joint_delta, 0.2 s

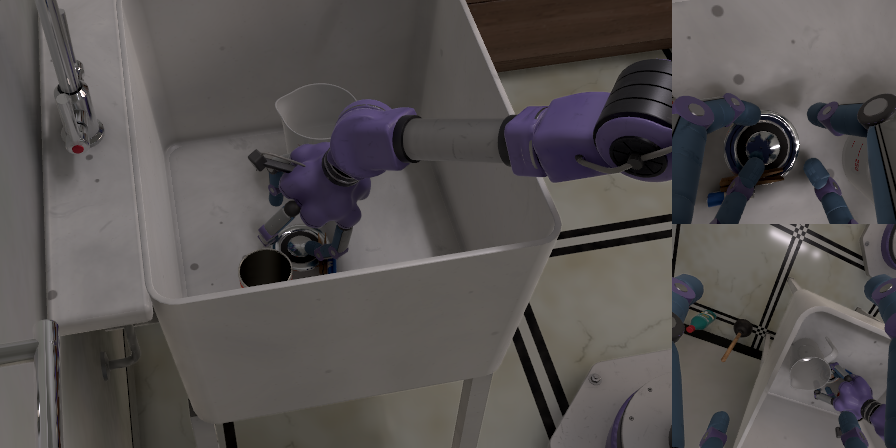R joints 46 -6 67 115 149 20, 709 -203 393, 0 0 -100, -20 98 0, 195, tips 0 -110 179, 109 0 179, 0 109 179, -109 0 179. L joints 39 -8 23 159 43 -26, 738 138 39, 42 -4 -91, 82 -41 40, 70, tips 0 45 179, 45 0 179, 0 -45 179, -45 0 179. Camera 329 986 1233, 23 -57 -79, -92 -38 1

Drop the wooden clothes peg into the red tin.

L510496484496514511501t500500500i500500500m500500500r501500500
